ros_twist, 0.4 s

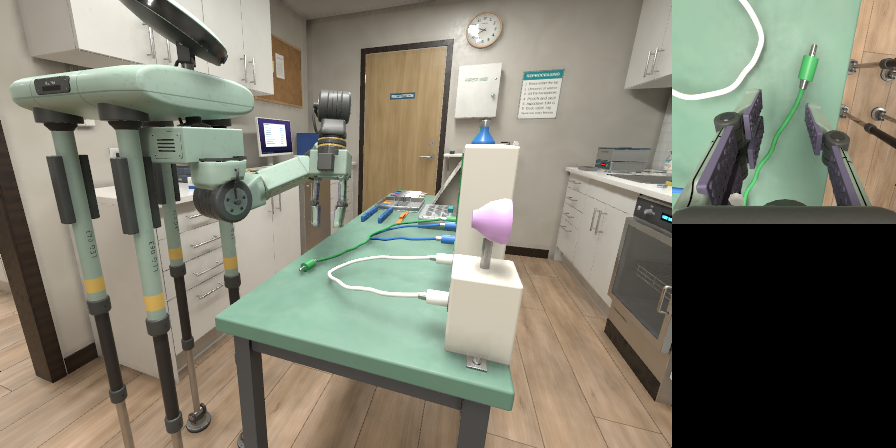R 524 -10 986, 4 -25 -97, -99 -11 -1, 38. Base. Camera 796 -627 1154, -37 89 -26, 93 38 0

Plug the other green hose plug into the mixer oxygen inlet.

twist: {linear: {x: -0.054, y: -0.075, z: -0.080}, angular: {x: 0.00, y: 0.01, z: -0.43}}
gripper: {position: 0.038}
cmd_vel: {linear: {x: 0.000, y: 0.000}, angular: {z: 0.000}}
